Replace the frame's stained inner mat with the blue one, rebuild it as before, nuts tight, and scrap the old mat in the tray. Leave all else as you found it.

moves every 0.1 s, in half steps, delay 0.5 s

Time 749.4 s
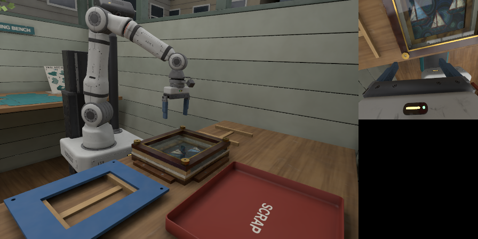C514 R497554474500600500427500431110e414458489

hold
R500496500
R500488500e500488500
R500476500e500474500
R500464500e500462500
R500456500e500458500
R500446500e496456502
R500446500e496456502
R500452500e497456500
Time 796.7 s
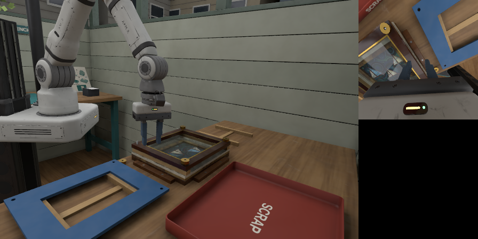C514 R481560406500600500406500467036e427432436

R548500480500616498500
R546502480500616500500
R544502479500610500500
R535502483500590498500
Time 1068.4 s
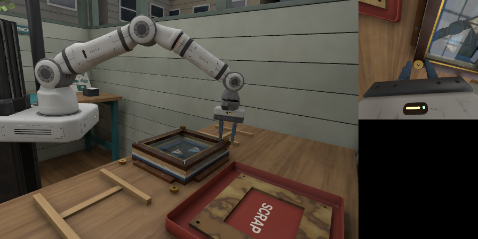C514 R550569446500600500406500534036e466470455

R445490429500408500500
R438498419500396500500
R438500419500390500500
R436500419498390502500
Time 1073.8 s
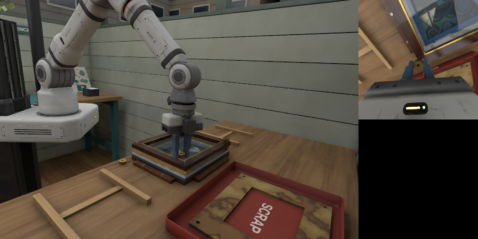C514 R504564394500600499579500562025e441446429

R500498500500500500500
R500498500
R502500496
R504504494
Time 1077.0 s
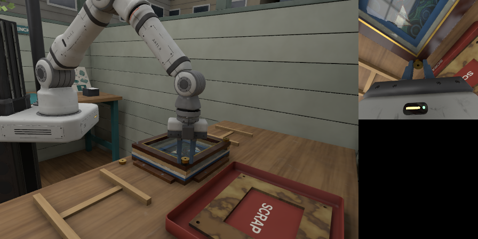C514 R506569394500600500600500490025e445450428

R500500500500614500500
R502500500500614498500
R502500500500614498500
R502500500500616498500
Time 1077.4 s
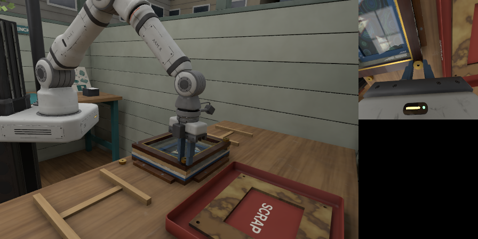C514 R506569394500600500560500420025e445450428

R502500500500614498500
R500500500500614498500
R500500500500614498500
R500500500502614498500
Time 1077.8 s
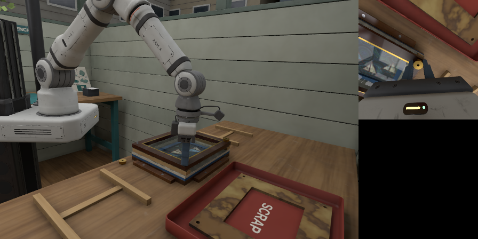C514 R506569394499600500482500402025e445450428

R500500500502614498500
R500500500500614498500
R500500500500614498500
R500500500500614498500
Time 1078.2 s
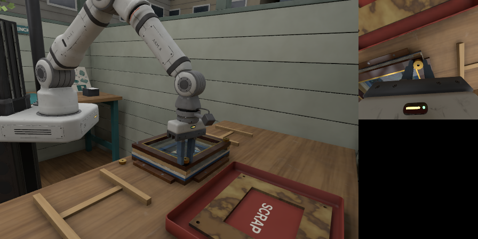C514 R506569394500600500416500447025e445450428

R500500500500616498500
R500500500500614498500
R500500500500614498500
R500500500500614500500
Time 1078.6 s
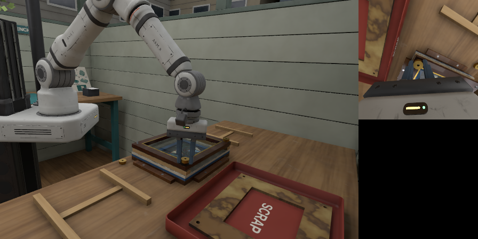C514 R507569394500600500407500536025e445450427

R500500500500606500500
R500500500500568500500
R500500500500528500500
hold
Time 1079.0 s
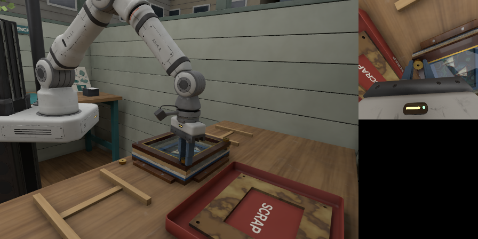C514 R507569394500600500454500589025e445450427

hold
R500500500500450500510
R500500500500400500506
R500500500500378500500
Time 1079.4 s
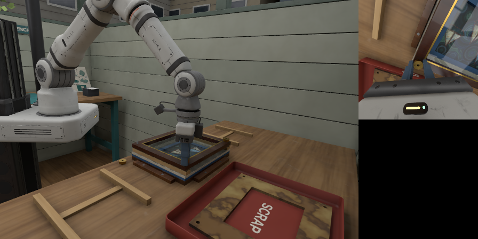C514 R507569394500600500522500598025e445450428

R500500500500376500500
R500498500500376500500
R500498500500376500500
R500500500498376500500
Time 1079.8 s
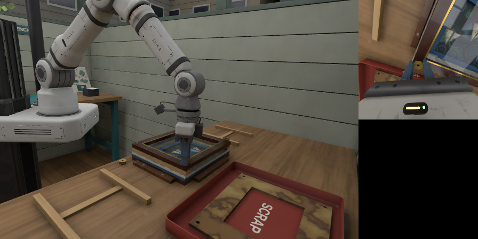C514 R507569394500600500512500599025e445450428

R498500500498376500500
R498498500500376500500
R500498500500378500500
R500500500500378500500
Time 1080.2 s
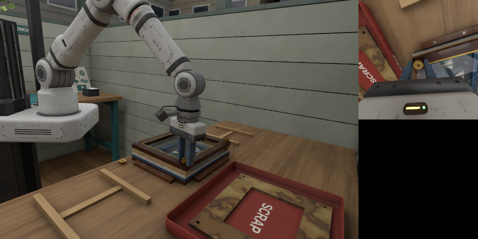C514 R507569394500600500430500572031e445450427

R500500500500376502500
R500498500500376500500
R500498500500376500500
R498500500498376500500
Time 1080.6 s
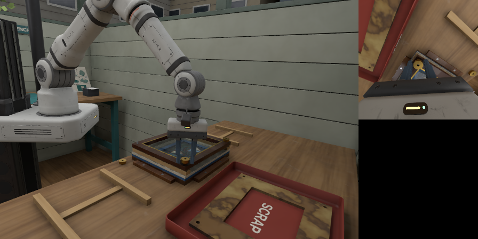C514 R506569394500600500400500490031e444450427

R500500500498376500500
R500500500500376500500
R500498500500376500500
R500498500500378500500
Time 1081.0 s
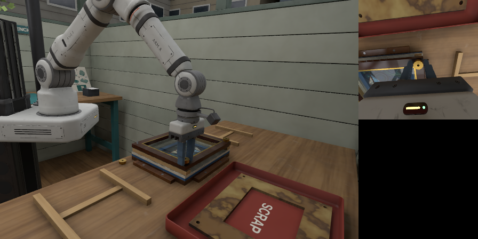C514 R507569394500600501445500416031e445450427

R500498500498378500500
R500500500498376500500
R500500500500376500500
R500498500500376500500
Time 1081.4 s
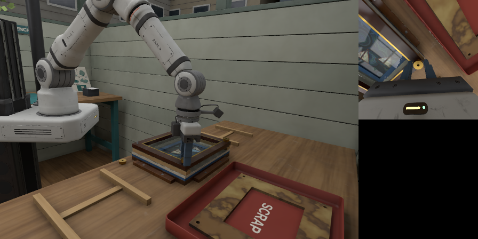C514 R507569394500600500542500409031e445450427

R500498500500392500489
R500500500500476500500
R500500500500566500500
R500500500500614500500
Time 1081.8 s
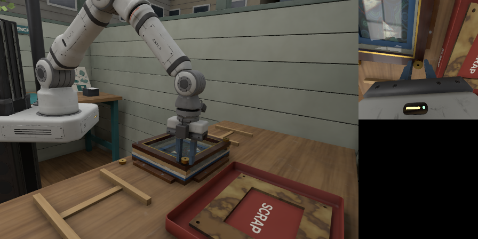C514 R507569394500600500597500476031e445450428

R498500500500622500500
R500500500500624500500
R500500500500624500500
R500500500500624500500
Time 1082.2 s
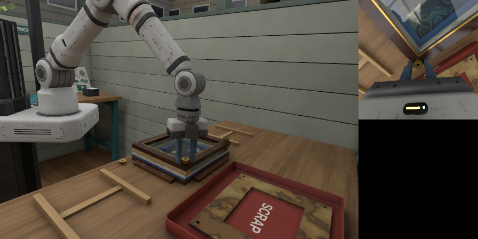C514 R507569394500600500598500518031e445450428

R500500500500624500500
R500500500500624500500
R500500500500624498500
R500500500500624498500
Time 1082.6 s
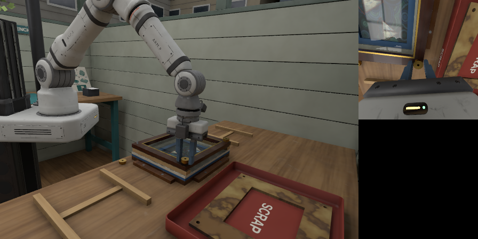C514 R507569394500600500583500444025e445450428

R500500500502624500500
R500500500502624500500
R500500500500624498500
R500500500500622498500
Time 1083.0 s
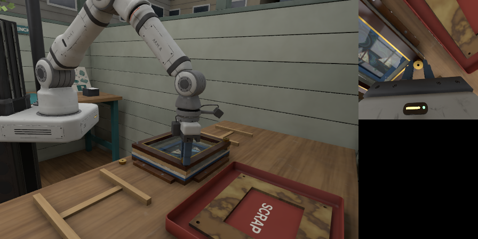C514 R507569394499600500497500400024e445450428

R500498500500622500500
R500498500502624500500
R500500500500624498500
R500500500500624498500
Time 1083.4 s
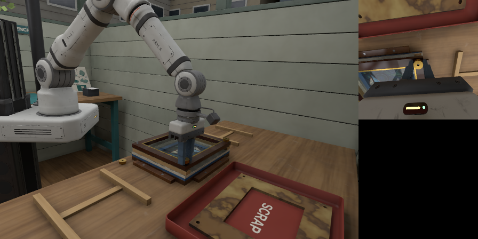C514 R507569394499600500427500432024e445450427

R500500500500624500500
R500498500500624500500
R500498500500624500500
R500498500500624498500
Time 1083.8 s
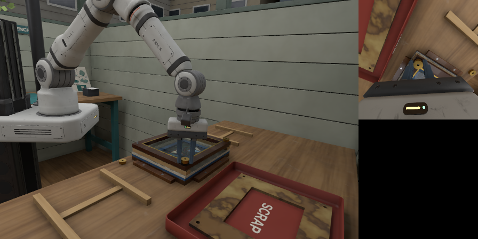C514 R506569394500600500401500514024e445450427

R500498500500616498500
R500498500500574500500
R500498500500528500500
hold
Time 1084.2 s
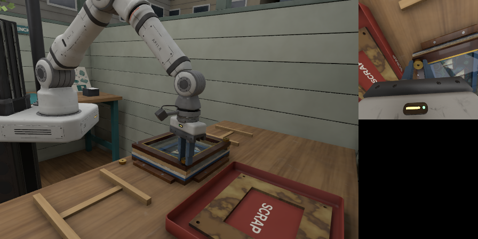C514 R506569394500600500459500591024e444450428

hold
R500498500500450500510
R500498500500400500507
R500500500500378500500
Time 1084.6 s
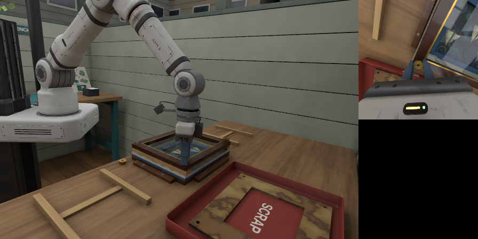C514 R506569394500600500522500598024e444450428

R500500500500378500500
R500500500500376500500
R500500500500376500500
R498500500500376500500
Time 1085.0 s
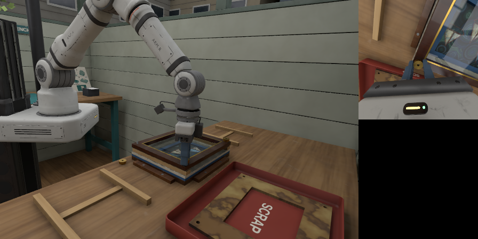C514 R507569394500600500501500600024e444450428

R498500500498376500500
R500500500498376500500
R500498502500378502500
R500500500500378502500
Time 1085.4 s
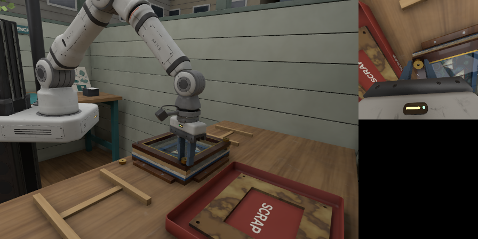C514 R507569394501600500430500572031e444450427

R500500500500376500500
R500500500500376500500
R500500500500376500500
R500500500498376500500
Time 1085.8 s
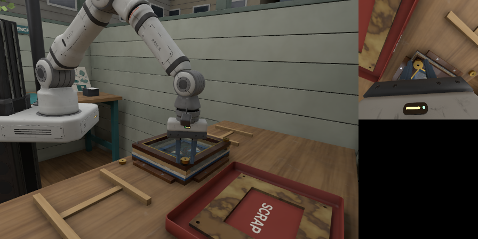C514 R507569394501600500401501490031e444450427

R498500500498376500500
R498498500500376500500
R500498500500378500500
R500500500500378500500
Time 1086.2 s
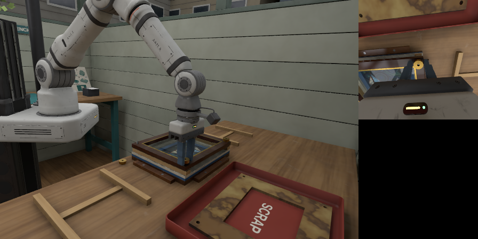C514 R507569394500600500445500416031e445450427

R500500500500376500500
R500500500498376500500
R500500500498376500500
R500500500500376500500
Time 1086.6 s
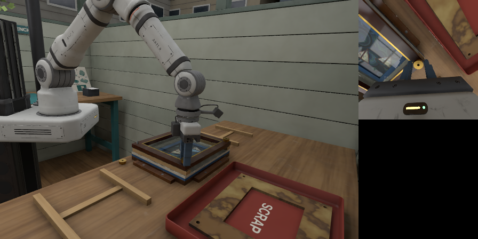C514 R506569394500600500532500405031e445450428

R500498500500392500489
R500500500500476500500
R500500500500566500500
R500500500500614500500
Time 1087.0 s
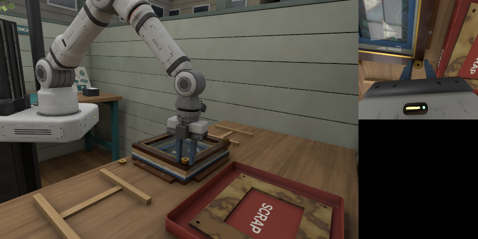C514 R507569394500600500594500465031e444450428

R500500500500624500500
R500500500500624500495
R500500500500624500500
R500500500500624500500
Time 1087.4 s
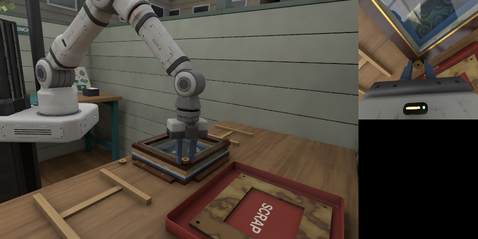C514 R507569394500600500597500526026e444450428

R500500500500624500500
R500500500500624498500
R500500500500624498500
R500500500502624500500
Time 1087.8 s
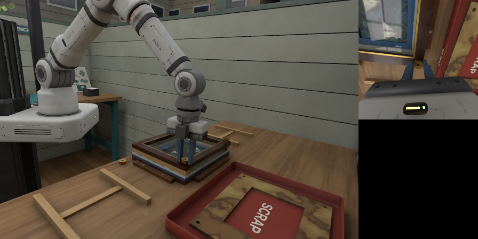C514 R507569394500600500583500444025e445450428

R500500500502624500500
R500500500500624500500
R500500500500624500500
R500500500500624500500
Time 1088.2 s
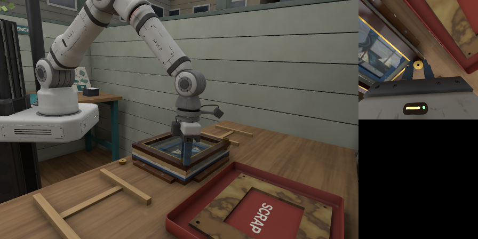C514 R507569394500600500508500400025e445450428

R500500500500622500500
R500500500500622498500
R500500500500624498500
R500500500500624500500
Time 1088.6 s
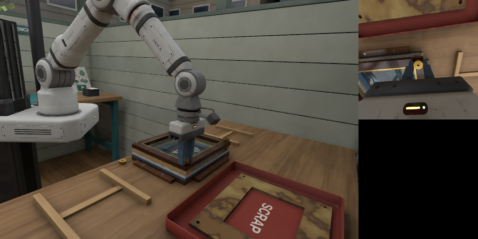C514 R507569394500600500420500440024e445450427

R500500500500624500500
R502500500500624498500
R502500500500624498500
R502500500500624498500
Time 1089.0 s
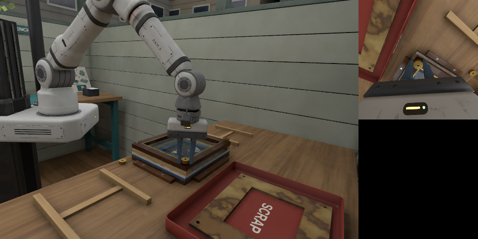C514 R506569394500600500403500524024e445450427

R502500500500616500500
R502500500500574500500
R502500500500528498500
hold
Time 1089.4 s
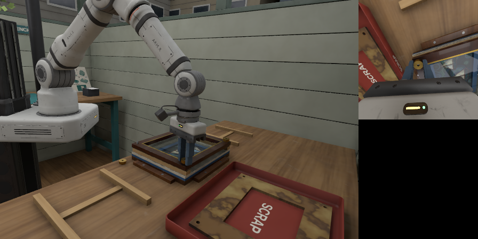C514 R506569394500600500459500591024e445450427

hold
R502500500500450500510
R502500500500400500508
R500500500500376500500
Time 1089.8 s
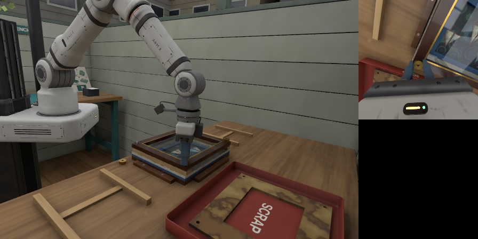C514 R506569394500600500522500598024e445450428

R498498500500376500500
R498498500500378500500
R500500500500376500500
R500500500500376500500
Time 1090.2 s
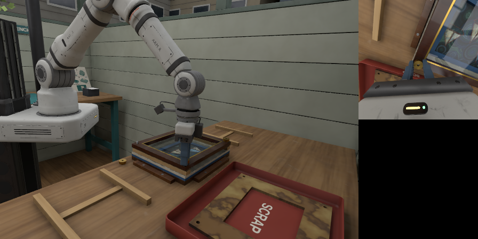C514 R507569394500600500501500600030e445450428

R500500500500376500500
R500500500500376500500
R500500500500376500500
R500500500500378500500
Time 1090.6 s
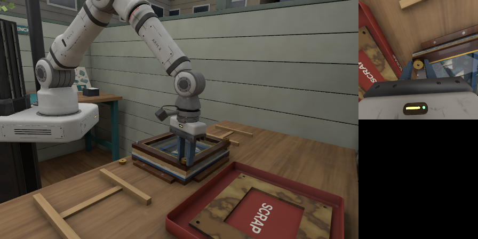C514 R507569394500600500423500564032e445450427

R500500500498378500500
R498500500498376500500
R498498500500376500500
R500498500500376500500
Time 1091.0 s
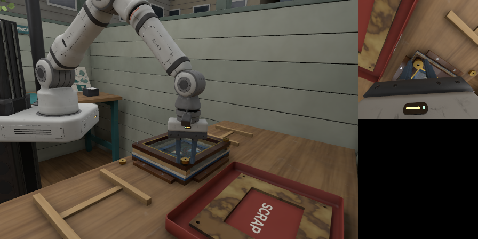C514 R507569394500600500400500490032e445450427

R500500500500376500500
R500500500498376500500
R500500500498376500500
R500498500500376500500
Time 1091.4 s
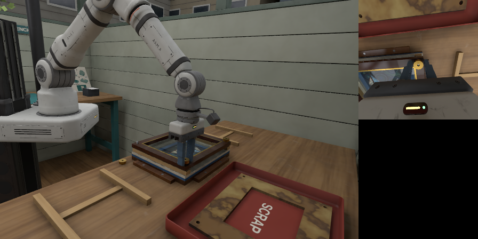C514 R506569394500600500455500411032e445450427

R500500500500376502500
R500500500498378500500
R500500500498378500500
R500498500500376500500
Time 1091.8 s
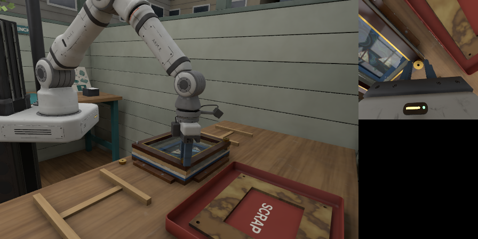C514 R507569394500600500531500405032e445450427

R500500500500392500489
R500500500500476500500
R498500500500566500500
R500498500500614500500
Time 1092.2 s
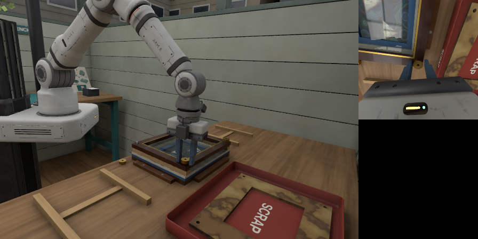C514 R507569394500600500594500465032e445450428

R500498500500624500500
R500498500500624500494
R500498500500624500500
R500498500500624498500
